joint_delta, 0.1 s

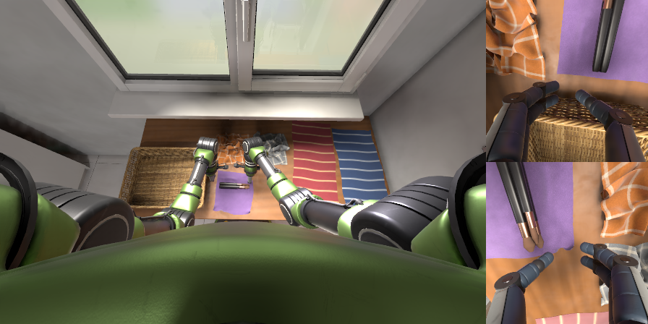R joints -26 8 66 18 -106 29, 392 -38 66, 5 0 -100, 100 -7 5, 40, tips 0 -29 145, 12 28 147, -12 28 147. L joints -12 -2 83 4 -113 8, 395 155 93, 14 0 -99, -99 8 -14, 24, tips 0 22 145, 12 -20 146, -12 -20 146. Torso joints 798. Base. Head 0 69. Camera 89 1 1027, 36 0 -93, 0 -100 0

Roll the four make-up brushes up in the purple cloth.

R501502494502504503494t500504501i500495500m500495500 L500508485501502499499t500500500i500500500m500501500 B500500500
